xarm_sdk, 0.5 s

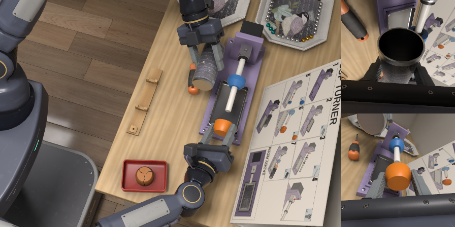R 662 224 952, 16 96 -21, 83 -2 55, 49. L 583 372 997, 47 -51 -72, 83 -3 56, 56. Camera 630 -198 1948, -10 39 -92, 96 29 2
right.set_servo_cartesian([661.9, 223.6, 952.5, 110.4, -53.9, 153.6])
right.set_gripper_position(381)
left.set_servo_cartesian([583.4, 372.0, 996.6, 142.2, 24.3, 70.4])
left.set_gripper_position(436)

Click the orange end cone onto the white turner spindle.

right.set_servo_cartesian([661.4, 257.1, 952.5, 112.0, -53.1, 151.9])
right.set_gripper_position(305)
left.set_servo_cartesian([583.2, 372.4, 996.8, 142.2, 24.4, 70.4])
left.set_gripper_position(361)
